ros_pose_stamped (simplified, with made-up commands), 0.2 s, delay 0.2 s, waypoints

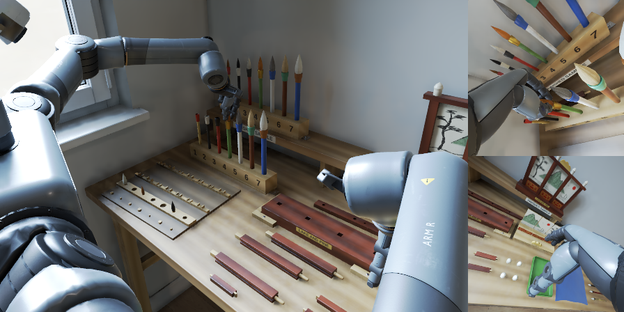R 536 -281 263, 0 0 -100, 100 0 0, 96, tips 17 -13 122, 29 106 123, 6 107 125, -18 107 121. L 646 477 213, -9 24 -97, -87 -50 -4, 4, tips 15 -36 123, 24 -58 125, 6 -55 124, -14 -43 57. Base. Camera 113 -542 711, 41 77 -49, 87 -49 -5
right_pose: {position: {x: 0.5363, y: -0.2810, z: 0.2631}, orientation: {x: -0.707, y: -0.707, z: -0.001, w: 0.000}}
right_gripper: {position: 0.0960}
right_thumb: {thumb_x: 0.0168, thumb_y: -0.0127, thumb_z: 0.1219}
right_index: {index_x: 0.0291, index_y: 0.1060, index_z: 0.1235}
right_middle: {middle_x: 0.0056, middle_y: 0.1070, middle_z: 0.1246}
right_ring: {ring_x: -0.0180, ring_y: 0.1068, ring_z: 0.1211}
left_pose: {position: {x: 0.6456, y: 0.4774, z: 0.2125}, orientation: {x: -0.860, y: 0.495, z: 0.097, w: 0.081}}
left_gripper: {position: 0.0037}
left_thumb: {thumb_x: 0.0149, thumb_y: -0.0364, thumb_z: 0.1232}
left_index: {index_x: 0.0244, index_y: -0.0578, index_z: 0.1254}
left_middle: {middle_x: 0.0056, middle_y: -0.0555, middle_z: 0.1240}
left_ring: {ring_x: -0.0135, ring_y: -0.0428, ring_z: 0.0567}
base: {forward: 0.0000, left: 0.0000, turn_left: 0.000}

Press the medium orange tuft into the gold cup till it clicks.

right_pose: {position: {x: 0.5381, y: -0.2795, z: 0.2624}, orientation: {x: -0.707, y: -0.707, z: 0.000, w: 0.000}}
left_pose: {position: {x: 0.6440, y: 0.4802, z: 0.1903}, orientation: {x: -0.860, y: 0.497, z: 0.097, w: 0.072}}
left_gripper: {position: 0.0000}
left_thumb: {thumb_x: 0.0239, thumb_y: -0.0804, thumb_z: 0.0962}
left_index: {index_x: 0.0224, index_y: -0.0308, index_z: 0.1114}
left_middle: {middle_x: 0.0056, middle_y: -0.0345, middle_z: 0.1110}
left_ring: {ring_x: -0.0134, ring_y: -0.0432, ring_z: 0.0562}
base: {forward: 0.0000, left: 0.0000, turn_left: -0.001}
